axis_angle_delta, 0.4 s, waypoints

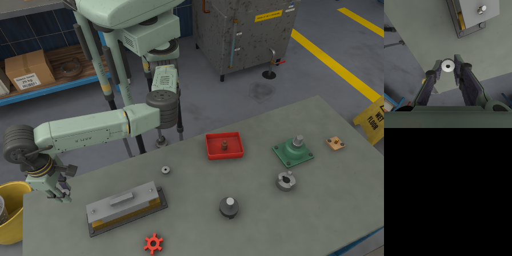R 422 -560 955, 0 0 -100, 73 -69 0, 26. Base. Camera 958 -509 1670, -48 43 -77, 68 73 -2

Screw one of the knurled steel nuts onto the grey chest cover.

position: 7.2 2.3 3.7; rotation: 0.02 -0.03 1.00 12.7; gripper: 2.2
base: 0.0 -0.1 0.0
